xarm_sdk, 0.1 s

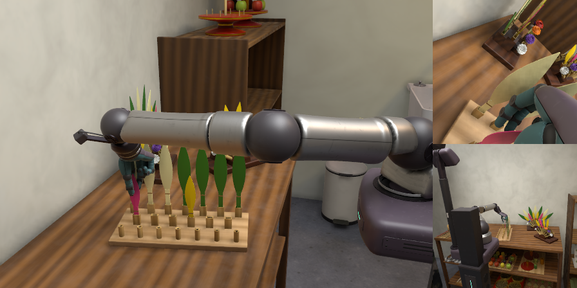R 714 54 126, 0 0 -100, 20 -98 0, 20, tips 15 29 124, 24 65 125, 6 64 125, -10 40 67, -22 39 60. Base. Camera 219 935 619, 27 -89 -35, -96 -29 -1
arm.set_servo_cartesian([714.4, 53.9, 126.0, -180.0, 0.0, 11.6])
arm.set_gripper_position(177)
arm.move_thumb(15.2, 29.3, 124.2)
arm.move_index(23.7, 64.7, 125.3)
arm.move_middle(5.8, 64.1, 124.7)
arm.move_ring(-9.8, 40.1, 66.6)
arm.move_little(-21.6, 39.2, 60.1)
base.move(0.0, 0.0, 0.0)

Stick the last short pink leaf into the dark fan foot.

arm.set_servo_cartesian([714.5, 53.8, 126.2, -180.0, 0.0, 11.6])
arm.set_gripper_position(45)
arm.move_thumb(16.2, 42.3, 123.2)
arm.move_index(21.7, 57.7, 124.3)
arm.move_middle(3.8, 55.1, 121.7)
arm.move_ring(-9.9, 40.1, 66.8)
arm.move_little(-21.4, 39.3, 60.2)
